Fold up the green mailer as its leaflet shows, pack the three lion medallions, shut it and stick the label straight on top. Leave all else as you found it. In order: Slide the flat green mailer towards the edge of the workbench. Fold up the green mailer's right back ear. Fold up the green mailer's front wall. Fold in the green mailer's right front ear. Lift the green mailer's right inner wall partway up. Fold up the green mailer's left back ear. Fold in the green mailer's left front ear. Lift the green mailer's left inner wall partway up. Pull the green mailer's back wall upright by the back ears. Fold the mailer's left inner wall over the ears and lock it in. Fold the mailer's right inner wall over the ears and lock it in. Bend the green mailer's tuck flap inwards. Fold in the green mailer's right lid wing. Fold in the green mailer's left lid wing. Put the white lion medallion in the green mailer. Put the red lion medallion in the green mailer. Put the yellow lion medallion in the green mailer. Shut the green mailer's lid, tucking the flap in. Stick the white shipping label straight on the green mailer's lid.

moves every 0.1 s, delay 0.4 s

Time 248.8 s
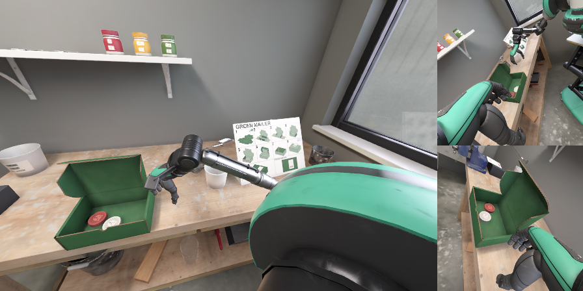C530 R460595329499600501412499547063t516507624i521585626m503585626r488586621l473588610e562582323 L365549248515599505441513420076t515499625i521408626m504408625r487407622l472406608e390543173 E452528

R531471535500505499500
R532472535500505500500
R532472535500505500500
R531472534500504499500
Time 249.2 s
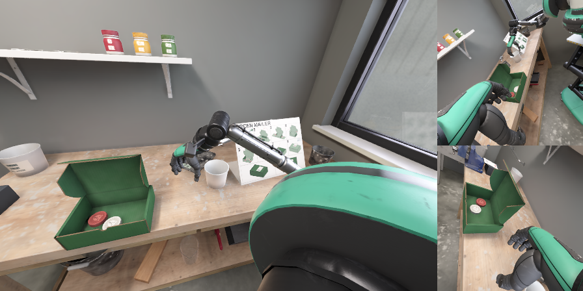C530 R475584343499600501409499542063t516507624i521585626m503585626r488586621l473588610e573574322 L365549248515599505441513420076t515499625i521408626m504408625r487407622l472406608e390543173 E452528

R531472534500504499500
R531472534500505500500
R532473534501505500500
R535478533502506500500
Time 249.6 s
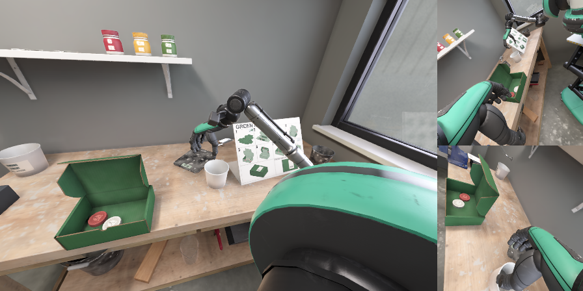C530 R490570360499600500413499549063t516507624i521585626m503585626r488586621l473588610e575571322 L365549248515599505441513420076t515499625i521408626m504408625r487407622l472406608e390543173 E452528

R539485530502507501500
R543491528503509502500
R546496527505510503500
R548498526505510503500
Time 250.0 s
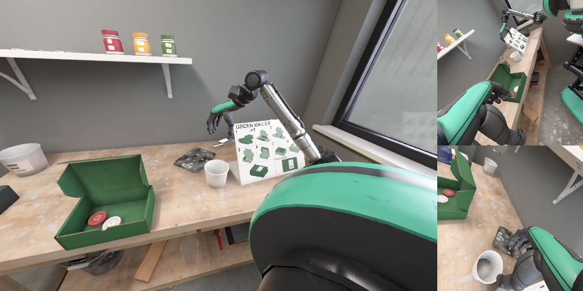C530 R502560373499600500416499554063t516507624i521585626m503585626r488586621l473588610e576565325 L365549248515599505441513420076t515499625i521408626m504408625r487407622l472406608e390543173 E452528

R548499526505510503500
R548499526505511503500
R548499526505511503500
R548499526505511503500
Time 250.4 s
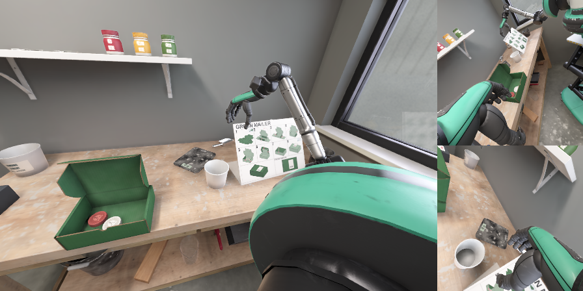C530 R520553387497600504423495563063t516507624i521585626m503585626r488586621l473588610e576567323 L365549248515599505441513420076t515499625i521408626m504408625r487407622l472406608e390543173 E452528

R547498526505511503500
R547498526505511503500
R547498526505511503500
R547499526505511503500
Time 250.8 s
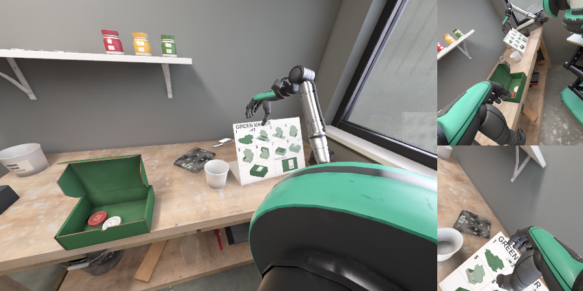C530 R540553398492599512434486574063t515507624i521585626m503585626r488586621l473588610e577570322 L365549248515599505441513420076t515499625i521408626m504408625r487407622l472406608e390543173 E452528

R547498526505511503500
R537498521505508502500
R518499510503504500500
hold
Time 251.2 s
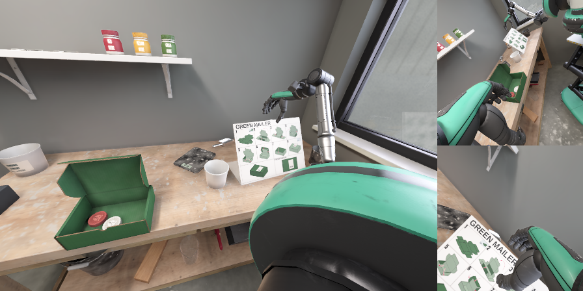C530 R563552412488597521450476583063t515508624i521585626m503585626r488586621l473588610e577567322 L365549248515599505441513420076t515499625i521408626m504408625r487407622l472406608e390543173 E452528

hold
hold
hold
hold
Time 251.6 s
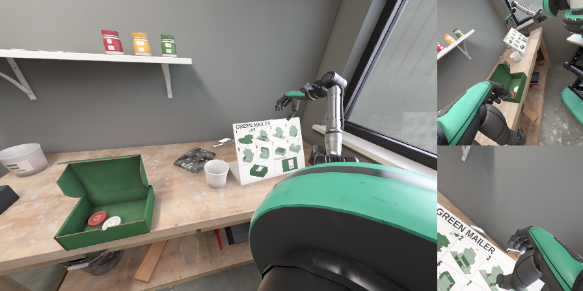C530 R578551420487595527460470586063t515508624i521585626m503585626r488586621l473588610e578563323 L365549248515599505441513420076t515499625i521408626m504408625r487407622l472406608e390543173 E452528

B499498501
B498494501
B496489502
B495484503
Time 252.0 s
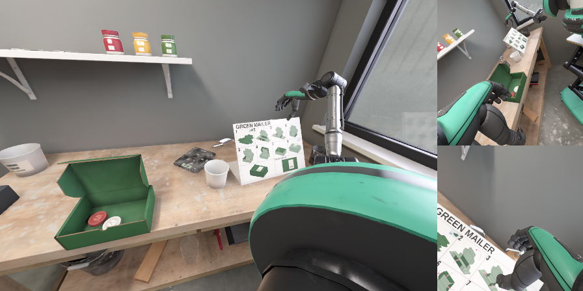C530 R578551420488595528460470586063t515508624i521585626m503585626r488586621l473588610e578563323 L365549248515599505441513420076t515499625i521408626m504408625r487407622l472406608e390543173 E452528

B493479505
B492475506
B490472506
B489469507
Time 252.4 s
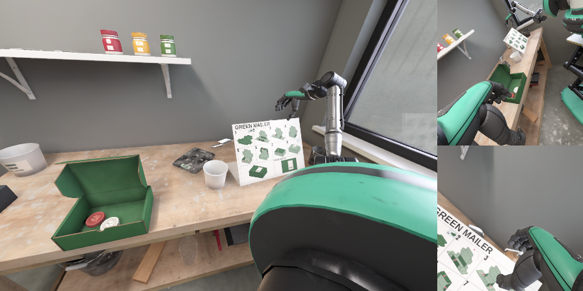C530 R578551420488595528460469586063t515508624i521585626m503585626r488586621l473588610e579563324 L366549248515599505441514420076t515499625i521408626m504408625r487407622l472406608e391543173 E452528

B488465508
B487462508
B486459509
B486457510
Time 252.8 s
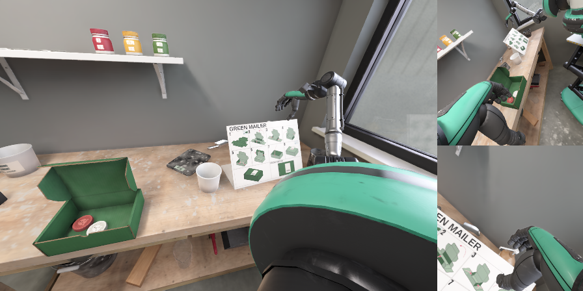C530 R578551420488595528460470586063t515508624i521585626m503585626r488586621l473588610e579563323 L365549248515599505441513420076t515499625i521408626m504408625r487407622l472406608e390543173 E452528

B485455510
B485454510
B484453510
B484453510
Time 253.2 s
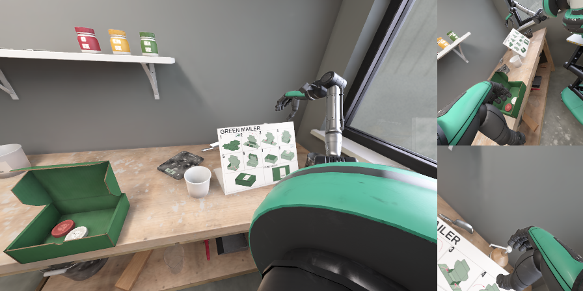C530 R578551420488595528460469586063t515508624i521585626m503585626r488586621l473588610e577563322 L365549248515599505441513420076t515499625i521408626m504408625r487407622l472406608e388543172 E452528

B484453510
B485453511
B485454510
B485456510
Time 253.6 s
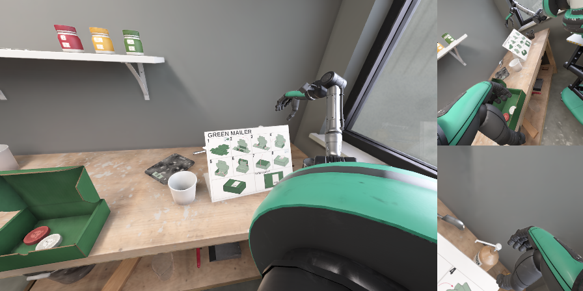C530 R578551420488595528460470586063t515508624i521585626m503585626r488586621l473588610e578563323 L365549248515599505441513420076t515499625i521408626m504408625r487407622l472406608e390543173 E452528

B485458509
B486460509
B487462508
B488465508
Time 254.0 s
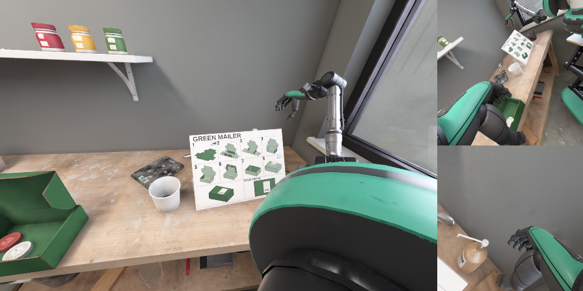C530 R578551420488595528460470586063t515508624i521585626m503585626r488586621l473588610e576563322 L365549247515599505441513420076t515499625i521408626m504408625r487407622l472406608e387543172 E452528

B490469507
B491472506
B492476505
B493481504
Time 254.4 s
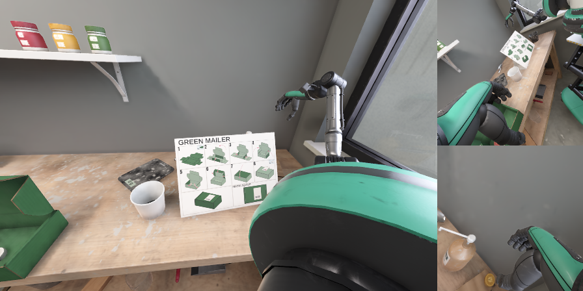C530 R578551420488595528460469586063t515508624i521585626m503585626r488586621l473588610e577563322 L365549248515599505441513420076t515499625i521408626m504408625r487407622l472406608e388543172 E452528

B495485503
B496489503
B498494502
hold
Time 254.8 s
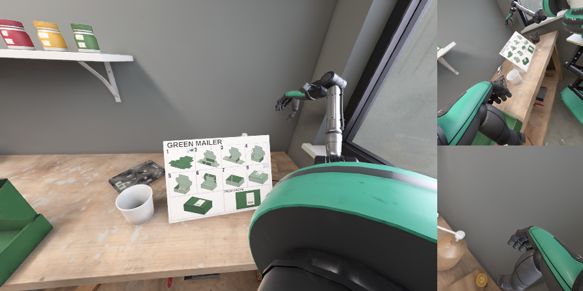C530 R578551420488595528460470586063t515508624i521585626m503585626r488586621l473588610e578563323 L365549247515599505441513420076t515499625i521408626m504408625r487407622l472406608e390543173 E452528

hold
hold
hold
hold
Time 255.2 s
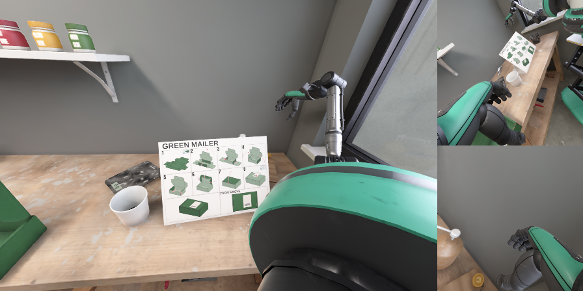C530 R578551420488595528460470586063t515508624i521585626m503585626r488586621l473588610e578563323 L365549248515599505441513420076t515499625i521408626m504408625r487407622l472406608e389543173 E452528

R500518512503503501500t500502500i500499500m501498500r500498500
R498535523507505503500t500508500i500494500m501495500r500495500l500494500
R496543528508506503500t499506500i500490500m500495500r500495500l500490500
R497543527509506503500t499505500i500495500m500495500r500495500
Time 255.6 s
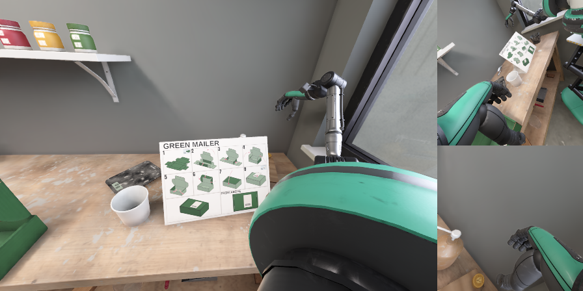C530 R578551420488595528460469586063t515508624i521585626m503585626r488586621l473588610e579563324 L365549248515599505441513420076t515499625i521408626m504408625r487407622l472406608e390543173 E452528

R499544523508506502500t500504500i500495500m500495500r500495500l500498499
R500546520507506502500t500504500m500495500r500495500l500499500
R502548516506506502500t501500500i500499500m500499500
R503550512505506501500t500506499i500496499m500498499
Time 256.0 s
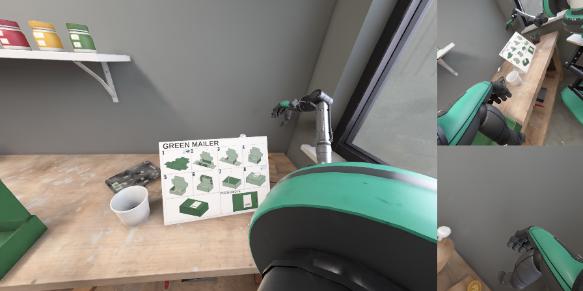C530 R577565430486592537467460586051t515513624i521578626m504581626r488581621l473579610e575570322 L365549248515599505441513420076t515499625i521408626m504408625r487407622l472406608e390543173 E452528

R503550511505506501500t500501500i500500499m500499500
R503550511505505501500t500503500i500498500m500498500
R502550511505505501500t500499500i500502500m500500501
R502546510504505500500t500499500m500501500
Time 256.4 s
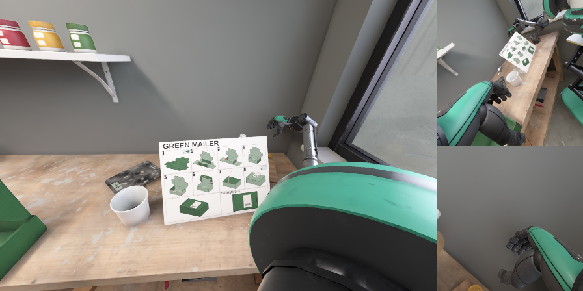C530 R577585439487587547476451584044t515516624i521576626m504576626r488576621l473578610e570579321 L365549248515599505441513420076t515499625i521408626m504408625r487407622l472406608e390543173 E452528

R501529506502504500500i500501500
R501509502
hold
hold
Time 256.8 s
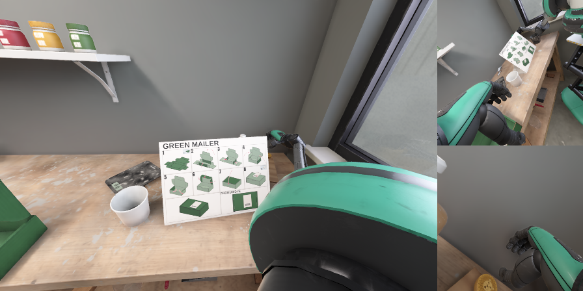C530 R578607444489583554484445582041t515519624i521574625m504575626r488576621l473577610e564585320 L365549248515599505441513420076t515499625i521408626m504408625r487407622l472406608e390543173 E452528

hold
hold
R500499500
R500498500
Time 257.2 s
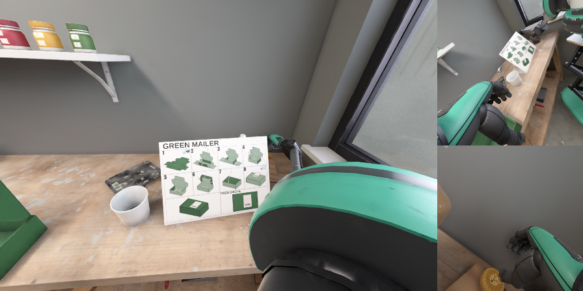C530 R579611445491583556486444581042t515518624i521575625m504576625r488576621l473577610e562585320 L365549248515599505441513420076t515499625i521408626m504408625r487407622l472406608e390543173 E452528

hold
R500499500
hold
R500501500
R501510501501500500500
R503518502502501500500
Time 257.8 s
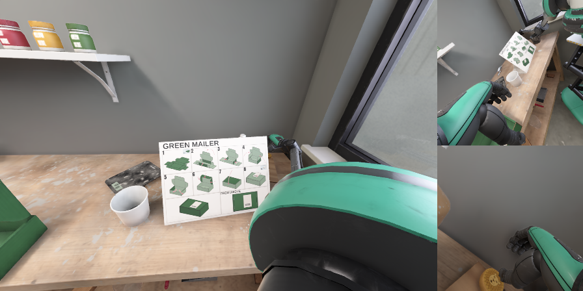C530 R579611445491583555486444582042t515518624i521575625m504576625r488576621l473577610e562585320 L365549248515599505441513420076t515499625i521408626m504408625r487407622l472406608e390543173 E452528

R502518502
R501512502
R500506501
hold
R500502499500500500500
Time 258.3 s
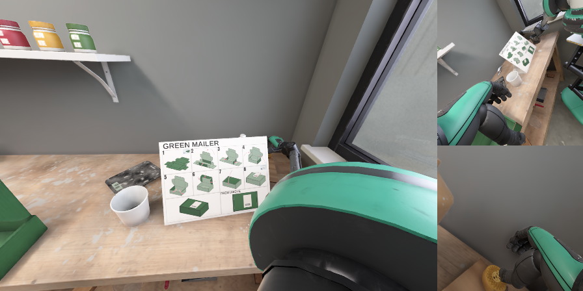C530 R579615446491582557486443581042t515518624i521575625m504576625r488576621l473577610e562584321 L365549248515599505441513420076t515499625i521408626m504408625r487407622l472406608e390543173 E452528

R500502500t500499501
R499502499t499498501
R498502495497498500500t499497501
R497503489493496499500
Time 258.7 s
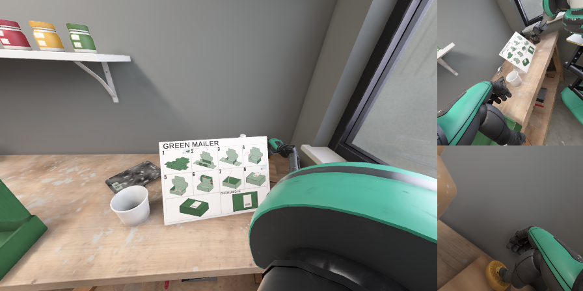C530 R580618447491582557487442580041t515519624i521575625m504576625r488576621l473577610e561583323 L365549248515599505441513420076t515499625i521408626m504408625r487407622l472406608e390543173 E452528

R497502486492495498500t500495501
R497502487492495499500t500494501
R498502492495497499500t501493501
R499502497t501493500
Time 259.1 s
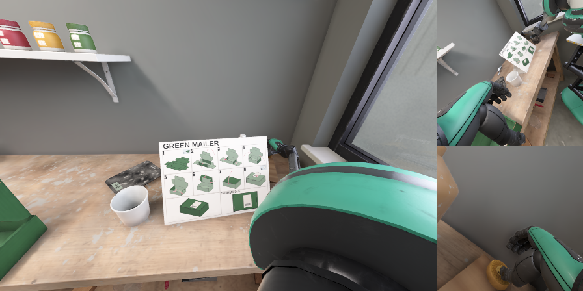C530 R579618445491582556486443581039t514522624i521575625m504576625r488576621l473577610e562584322 L365549248515599505441513420076t515499625i521408626m504408625r487407622l472406608e390543173 E452528

Rt500500499
Rt500502499
R500498500t500499500i500504500m500503500r500504500l500504500
R500492500t500492500i500509500m500509500r500509500l500510500
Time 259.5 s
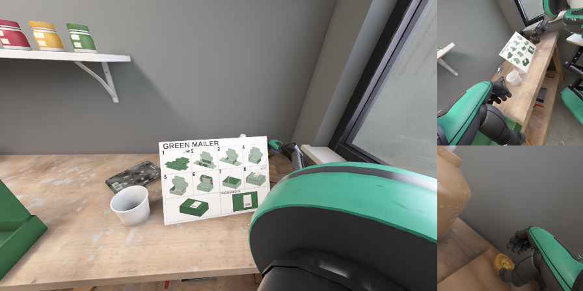C530 R578619440490588546479452586043t515517625i521575625m504576625r488576621l473577610e564586319 L365549248515599505441513420076t515499625i521408626m504408625r487407622l472406608e390543173 E452528

R500487500499500500500t500487500i500514500m500514500r500514500l500513499
R501489499498501500500t500483500i500517500m500516500r500516500l500513497
R501494499496502500500t500482500i500517500m500517500r500517500l500513495
R501498499495502500500t500483499i500513500m500516500r500514500l500512494
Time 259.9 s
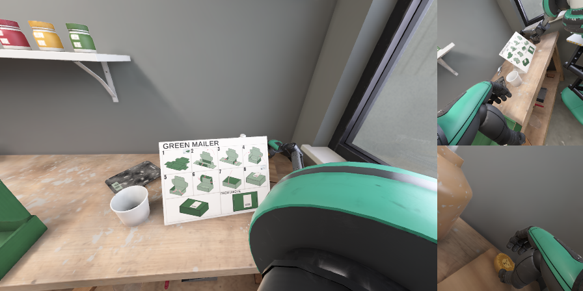C530 R578619440490588546479453586046t515516624i521577625m504578625r488578621l473580610e564586319 L365549248515599505441513420076t515499625i521408626m504408625r487407622l472406608e390543173 E452528

R501501499494503499500
R501503498493503499500i500505499r500506500l499505497
R501502499493503499500l499504498
R501501499494503499500
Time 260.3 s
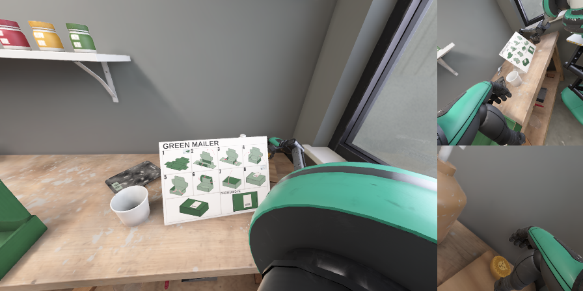C530 R578616440490590543480455587083t515498625i521596626m504595626r488596622l473596607e565585318 L365549248515599505441513420076t515499625i521408626m504408625r487407622l472406608e390543173 E452528

R501502499494504499500
R501502499493504499500
R501501499493503499500
R501501499493503499500
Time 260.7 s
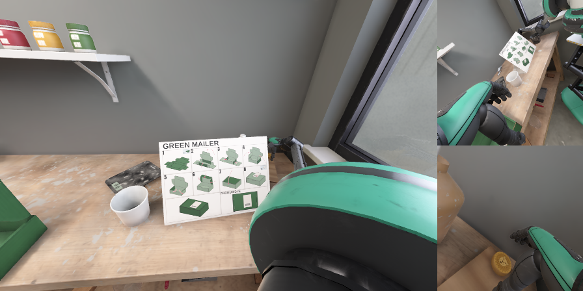C530 R579617439493593535484464592096t515488623i521605624m504606626r488606622l473602604e566583320 L365549248515599505441513420076t515499625i521408626m504408625r487407622l472406608e390543173 E452528

R501502499494503499500
R501502500494503499500
R501502500493503499500
R500502500493504499500
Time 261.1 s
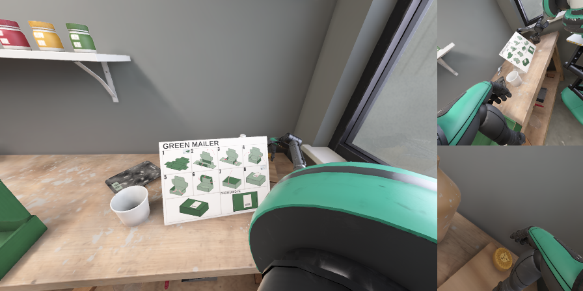C530 R579618438497597524489475596096t515488623i521605624m504606626r488607622l472604602e566581322 L365549248515599505441513420076t515499625i521408626m504408625r487407622l472406608e390543173 E452528

R500502499494503500500
R501501499497502500500
R501499500
hold
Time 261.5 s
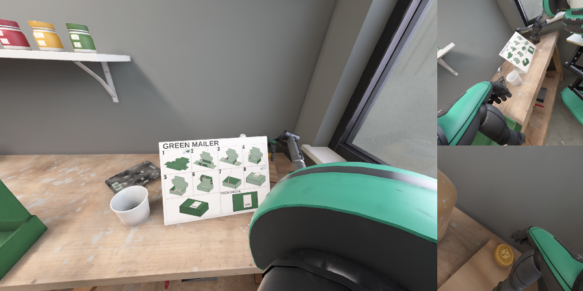C530 R580619438499599515494485599096t515488623i521605624m504606626r488607622l472604602e565577325 L365549248515599505441513420076t515499625i521408626m504408625r487407622l472406608e390543173 E452528

hold
hold
hold
hold
hold
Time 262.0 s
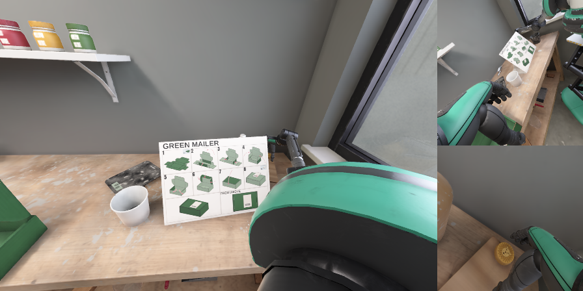C530 R580619437499599511496489599096t515488623i521605624m504606626r488607622l472604602e565574326 L365549248515599505441513420076t515499625i521408626m504408625r487407622l472406608e390543173 E452528

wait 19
R500501500499500500500
R500506502498500500500
R500510503497500500500
R500512503496500500500
R500511501497500499500
R500507500
R500502500499500500500
hold
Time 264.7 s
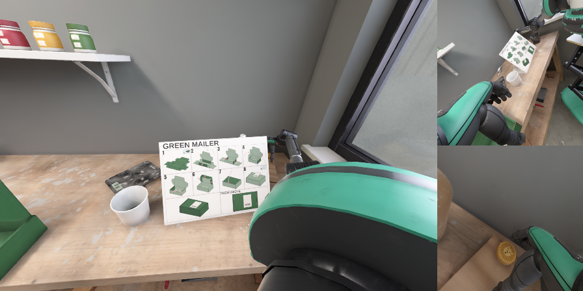C530 R580622438499600508496492600096t515488623i521605624m504606626r488607622l472604602e563571329 L365549248515599505441513420076t515499625i521408626m504408625r487407622l472406608e390543173 E452528

hold
hold
hold
hold
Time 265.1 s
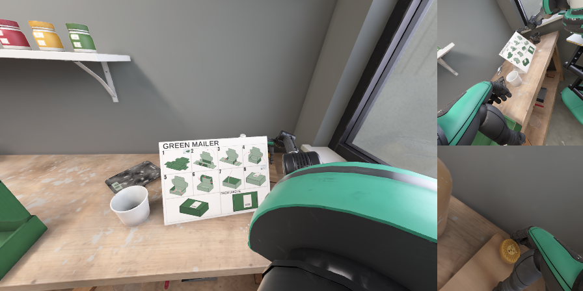C530 R580625438500600505496495600096t515488623i521605624m504606626r488607622l472604602e561565332 L365549248515599505441513420076t515499625i521408626m504408625r487407622l472406608e390543173 E452528

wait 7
Rt500510502i500495501m500496500r500496500l500497502
Rr500495500
Rt500509501i500496500m500496499l500497502
Rt500505500i500505499m500496500r500496500l500496502
Rt500504500m500495500r500496500
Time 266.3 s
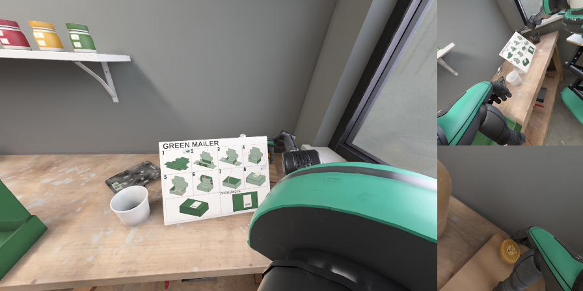C530 R580625438500600504496496600096t515488623i521605625m504606626r488607622l472604602e561565333 L365549248515599505441513420076t515499625i521408626m504408625r487407622l472406608e390543173 E452528

Rt500505500m500495500r500496500l500497501
R500500499499500500500t500506500m500495500r500496500
Rm500495500r500496500
Rt500505500m500495500r500496500l500496502
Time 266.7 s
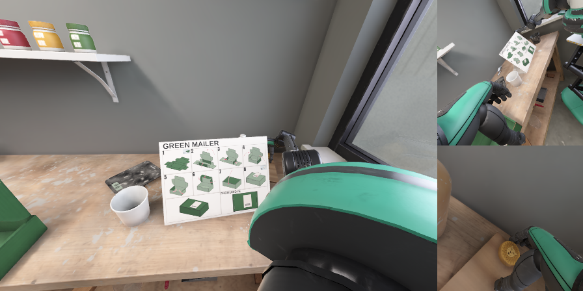C530 R580625438500600504496496600085t515499624i521599626m504600625r488600622l472599605e561565333 L365549248515599505441513420076t515499625i521408626m504408625r487407622l472406608e390543173 E452528

Rt500505500m500495500r500496500l501491504
Rt500505500m500495500r500496500l501486503
Rt500505500m500495500r500495500l500491502
Rt500504500m500495500r500495500l500496500
